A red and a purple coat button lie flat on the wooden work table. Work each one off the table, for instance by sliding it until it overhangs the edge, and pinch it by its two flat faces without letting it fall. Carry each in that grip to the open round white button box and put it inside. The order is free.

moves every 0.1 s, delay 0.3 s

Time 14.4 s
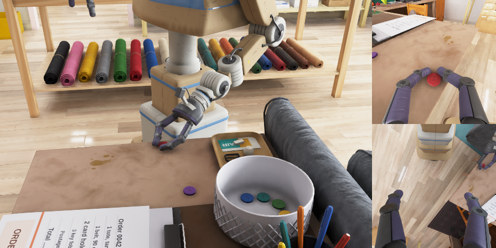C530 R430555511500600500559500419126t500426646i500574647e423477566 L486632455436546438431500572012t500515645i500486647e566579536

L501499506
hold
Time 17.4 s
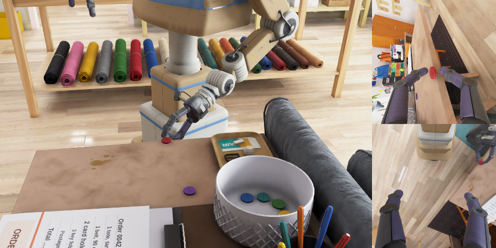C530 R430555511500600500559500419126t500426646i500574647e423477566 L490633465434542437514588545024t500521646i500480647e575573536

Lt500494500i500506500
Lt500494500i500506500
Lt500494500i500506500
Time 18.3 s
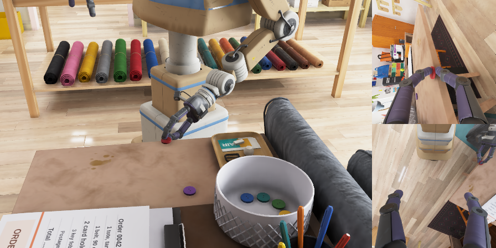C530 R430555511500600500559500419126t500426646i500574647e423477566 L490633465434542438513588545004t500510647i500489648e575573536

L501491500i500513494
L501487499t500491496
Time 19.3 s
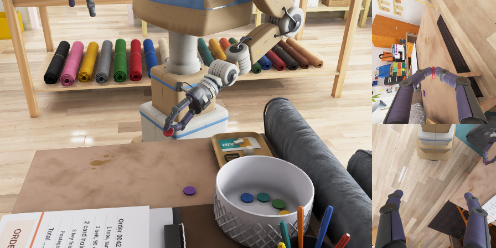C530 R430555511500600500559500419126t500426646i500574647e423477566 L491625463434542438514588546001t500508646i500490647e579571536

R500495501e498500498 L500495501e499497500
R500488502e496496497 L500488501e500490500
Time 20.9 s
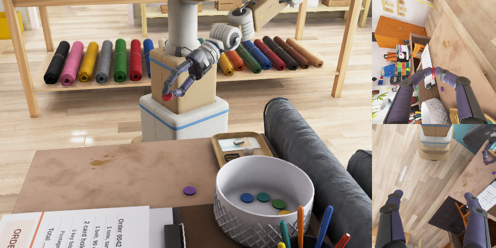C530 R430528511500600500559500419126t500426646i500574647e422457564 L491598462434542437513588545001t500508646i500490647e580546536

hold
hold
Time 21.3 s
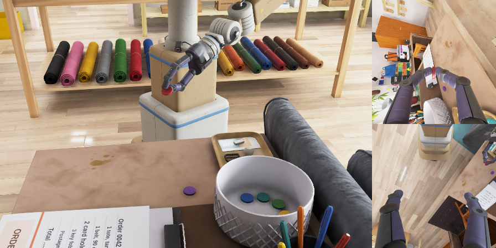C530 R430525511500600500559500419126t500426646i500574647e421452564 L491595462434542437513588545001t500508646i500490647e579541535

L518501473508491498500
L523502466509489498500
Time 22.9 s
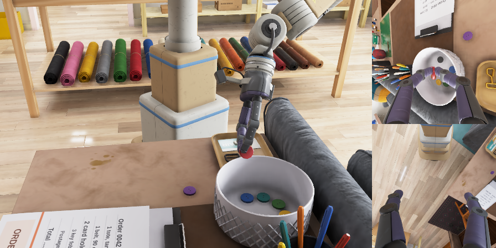C530 R430525511500600500559500419126t500426646i500574647e421452564 L533600400478579442485556582001t500508646i500491647e589539484

L508541489508491498500
L502539497505494498500
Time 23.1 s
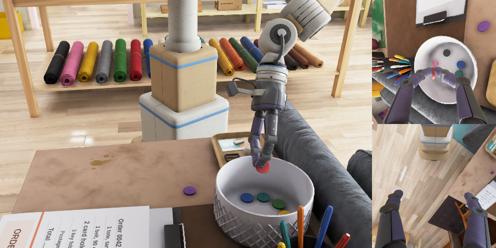C530 R430525511500600500559500419126t500426646i500574647e421452565 L540605390486585448477548585000t500508646i500491646e584537471

L500533502503497499500
L500525503
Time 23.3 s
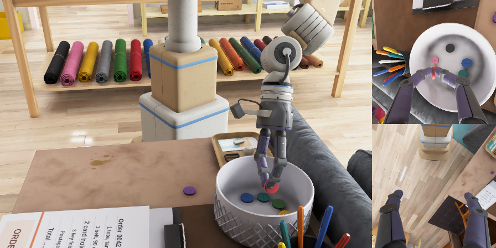C530 R430525511500600500559500419126t500426646i500574647e421452565 L542612387490587452473544586000t500508646i500491647e581538468

L500516503
L500508502t500495497i500511495
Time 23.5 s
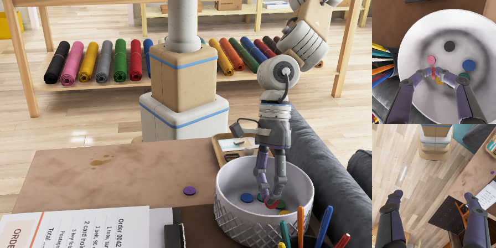C530 R430525511500600500559500419126t500426646i500574647e421452565 L542620386493589455470541586000t500508646i500491647e576540466

L499502502t500498499i500504498
Lt500501500i500499500
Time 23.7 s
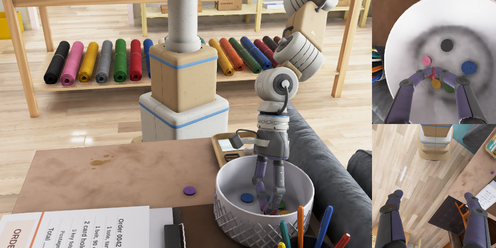C530 R430525511500600500559500419126t500426646i500574647e421452565 L542625386493589456470540586000t500508646i500491647e573542465

Lt500503500i500497500
Lt500505500i500495500
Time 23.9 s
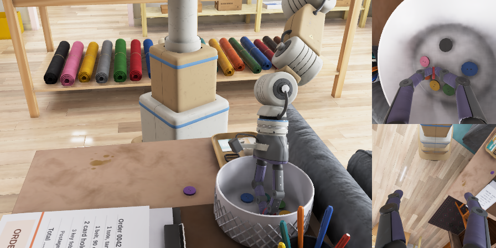C530 R430525511500600500559500419126t500426646i500574647e421452565 L542627386493589455470541586001t500508646i500491647e572543465

Lt500506500i500495500
Lt500504500i500497500
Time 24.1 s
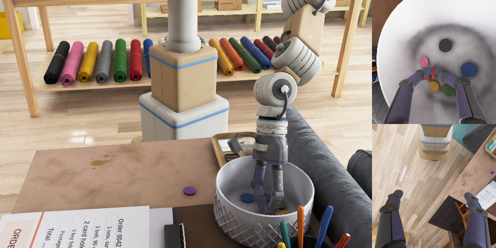C530 R430525511500600500559500419126t500426646i500574647e421452565 L542627387493589455470541586003t500509646i500489647e572543465

hold
hold
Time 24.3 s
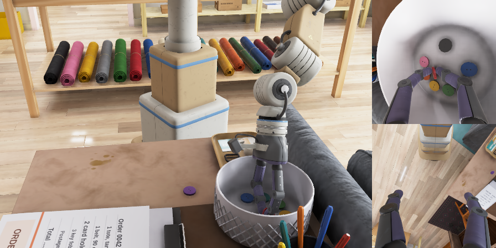C530 R430525511500600500559500419126t500426646i500574647e421452565 L542627387493589455470541586009t500512646i500487647e572543465

hold
L501496501
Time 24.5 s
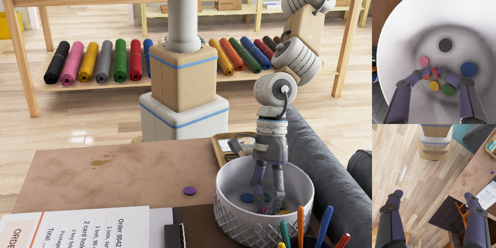C530 R430525511500600500559500419126t500426646i500574647e421452565 L542627387493589455470541586013t500515646i500485647e572543465

L501492501
L500485501
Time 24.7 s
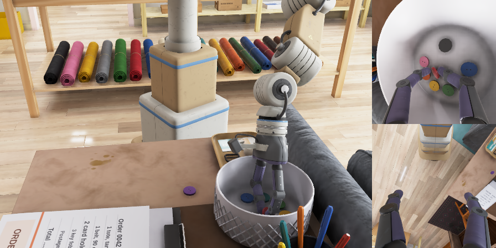C530 R430525511500600500559500419126t500426646i500574647e421452565 L542627387493589455470541586014t500515646i500485647e572543465

L500477501
L500467501
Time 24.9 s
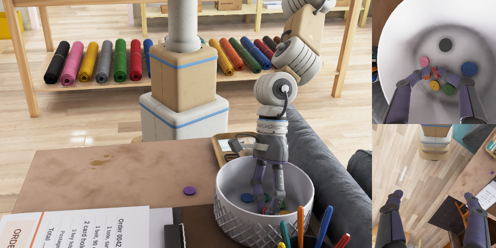C530 R430525511500600500559500419126t500426646i500574647e421452565 L542626387493589455470541586014t500515646i500485647e572543465

L499459502500499500500
L495454504499497503500e510489498
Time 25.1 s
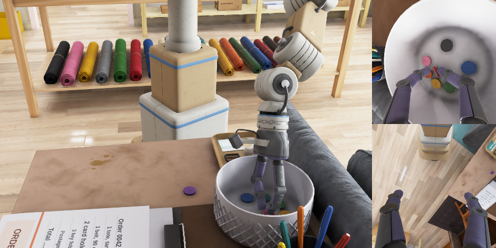C530 R430525511500600500559500419126t500426646i500574647e421452565 L542623387493589455470541586014t500515646i500485647e573542465

L489454507499495506500
L477462513498491510500
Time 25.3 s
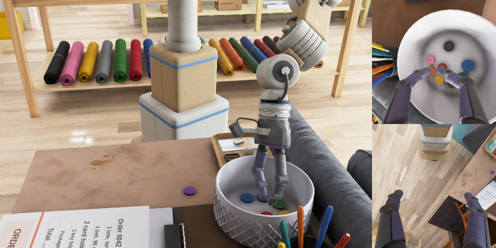C530 R430525511500600500559500419126t500426646i500574647e421452565 L542616387493589455470541586014t500515646i500485647e576541466

L466476518498488513500
L458488522497487515500
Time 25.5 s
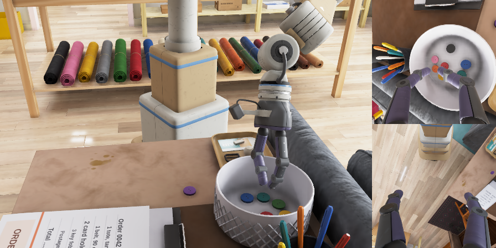C530 R430525511500600500559500419126t500426646i500574647e421452565 L541606387492588454466541585014t500515646i500485647e578538466

L455497523497488515500
L456502524497488515500
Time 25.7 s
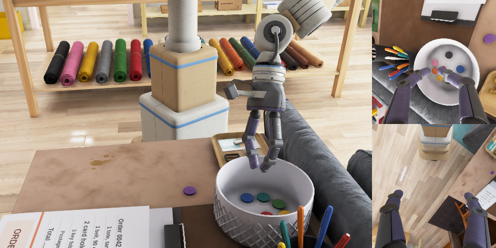C530 R430525511500600500559500419126t500426646i500574647e421452565 L535600390489587452457539581014t500515646i500485647e579539467

L456505523497488515500e487520525
L459515522497488515500e492515524
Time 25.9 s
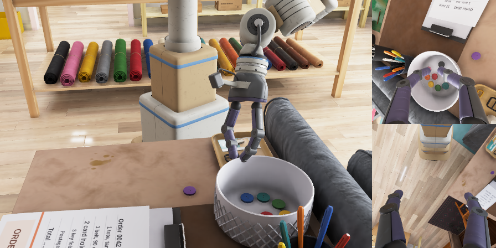C530 R430525511500600500559500419126t500426646i500574647e421452565 L525598394484584449445536576014t500515646i500485647e576544471

L465526519497487515500e493512522
L479537513497487515500e492511520
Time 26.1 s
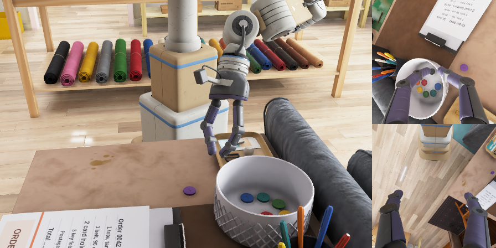C530 R430525511500600500559500419126t500426646i500574647e421452565 L516599399480581446435530570014t500515646i500485647e572549476

L492544507496488515500e488511520
L501542503495488515500e485511519
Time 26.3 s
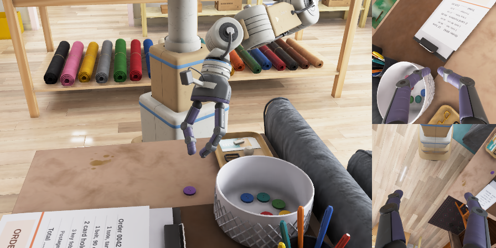C530 R430525511500600500559500419126t500426646i500574647e421452565 L507603403476578442426524563014t500515646i500485647e570553481

L503536501495488514500e482511517
L503527501496489512500e483509512
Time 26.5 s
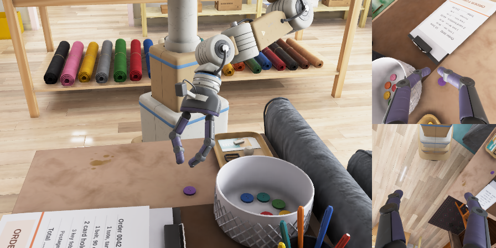C530 R430525511500600500559500419126t500426646i500574647e421452564 L503612405474575439418516555014t500515646i500485647e568555485

L502518502497492509500
L502508502499496505500
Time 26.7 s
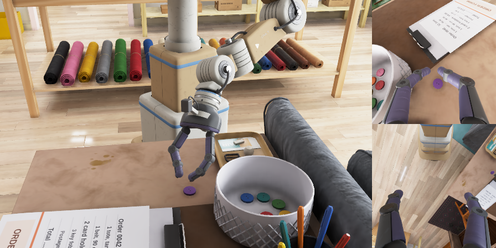C530 R430525511500600500559500419126t500426646i500574647e421452564 L503620405472570434412509547014t500515646i500485647e565557490

hold
L501499501
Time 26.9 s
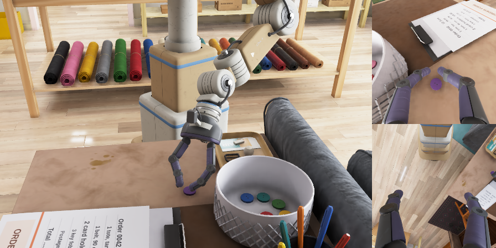C530 R430525511500600500559500419126t500426646i500574647e421452564 L503626405471566430408502540014t500515646i500485647e562559493

hold
L500499501
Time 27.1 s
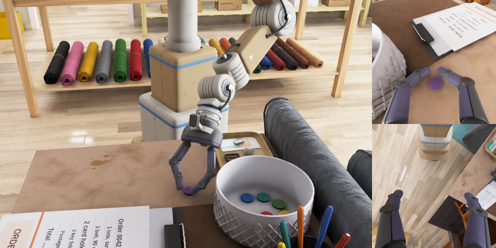C530 R430525511500600500559500419126t500426646i500574647e421452564 L504627405471565429408500538014t500515646i500485647e560560494

L501502501
L501506501
L501507501
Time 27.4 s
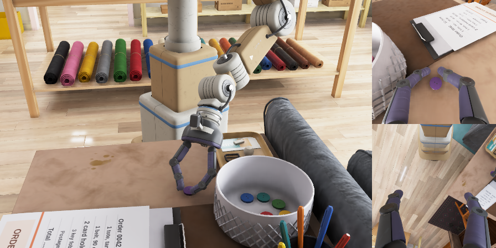C530 R430525511500600500559500419126t500426646i500574647e421452564 L504627405471565429408500538014t500515646i500485647e560560494

L500506501
L500504502
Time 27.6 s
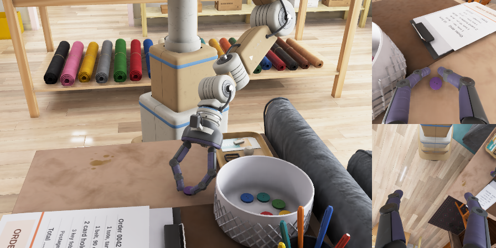C530 R430525511500600500559500419126t500426646i500574647e421452564 L504628405471565429408500538014t500515646i500485647e560560494

L500501505
L499499510
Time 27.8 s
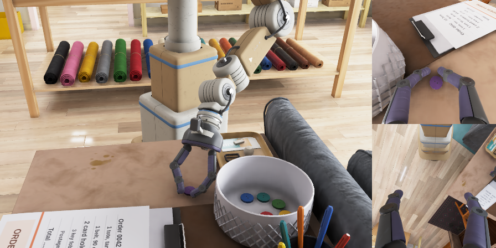C530 R430525511500600500559500419126t500426646i500574647e421452564 L504630405471565429408500538014t500515646i500485647e559560493

L499498516
L498498523i500501500
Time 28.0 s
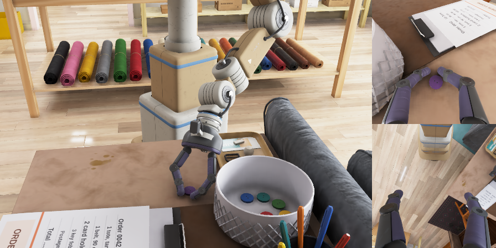C530 R430525511500600500559500419126t500426646i500574647e421452564 L504631405471565430408500538014t500515646i500485647e558560493

L496499531
L495499539
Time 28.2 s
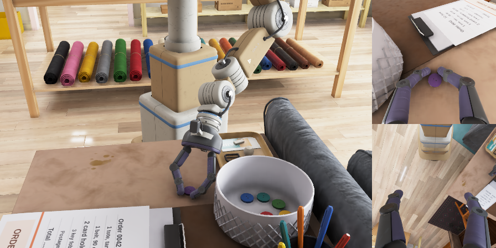C530 R430525511500600500559500419126t500426646i500574647e421452564 L504631407471565429408500538014t500515646i500485647e558561494

L495498544499499500500
L494499546
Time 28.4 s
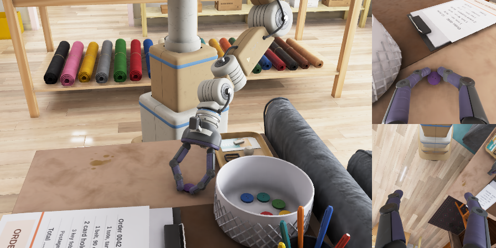C530 R430525511500600500559500419126t500426646i500574647e421452564 L503631411471565430408500538014t500515646i500485647e559561498

L494499546e500497529
L494499547500500500500
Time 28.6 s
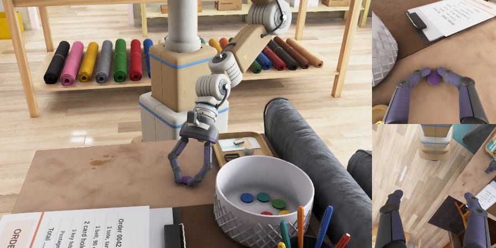C530 R430525511500600500559500419126t500426646i500574647e421452564 L502631419471565430408500538013t500515646i500486647e559561504

L494499545
L495499540
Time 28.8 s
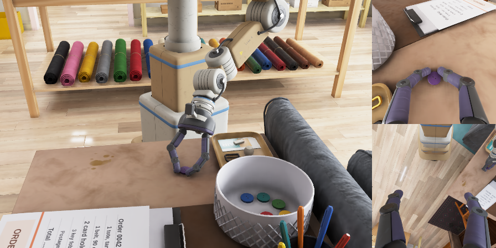C530 R430525512500600500559500419126t500426646i500574647e421452564 L501631428471564429407500538013t500515646i500486647e559560511

L496499533
L497499524
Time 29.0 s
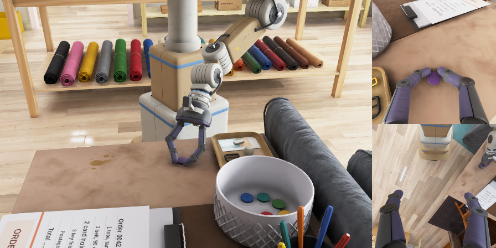C530 R430525512500600500559500419126t500426646i500574647e421452564 L499631438471564429407500538013t500515646i500486647e560559517

L498499515
L499499507
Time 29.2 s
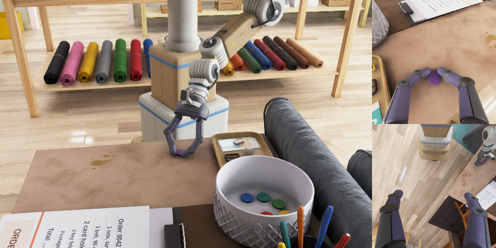C530 R430525512500600500559500419126t500426646i500574647e421452564 L498631447471564429407500538013t500515646i500486647e559558523

L500499503
hold
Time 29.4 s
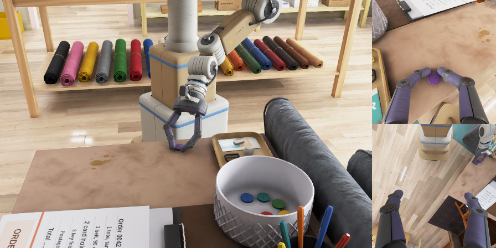C530 R430525512500600500559500419126t500426646i500574647e421452564 L497631452471564429407500538013t500515646i500486647e558557527

Li500500499
hold
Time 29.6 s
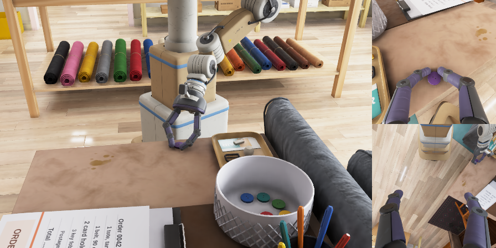C530 R430525512500600500559500419126t500426646i500574647e421452564 L497631454471564429407500538013t500515646i500486647e558557528

Lt500499500
hold
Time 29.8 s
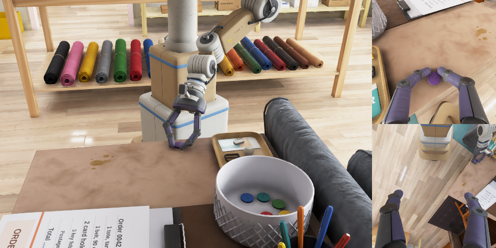C530 R430525511500600500559500419126t500426646i500574647e421452564 L497631454471564429407500538013t500515646i500486647e558557528

L500498503
L500498508
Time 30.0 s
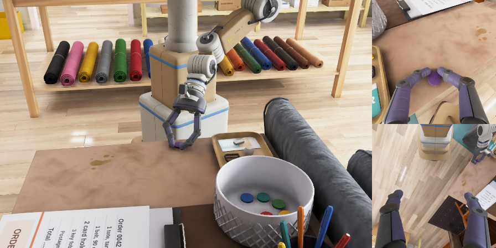C530 R430525512500600500559500419126t500426646i500574647e421452564 L497631454471564429407500538013t500515646i500486646e558557528

L499498513
L498498516
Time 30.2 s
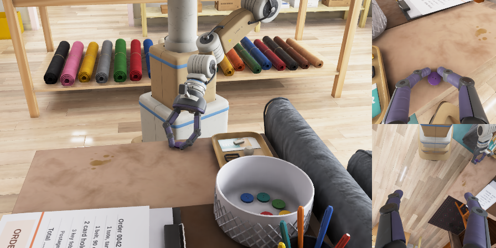C530 R430525512500600500559500419126t500426646i500574647e421452564 L497631454471564429407500538012t500515646i500486646e558557528

L498499514t500501500i500500501
L499499510
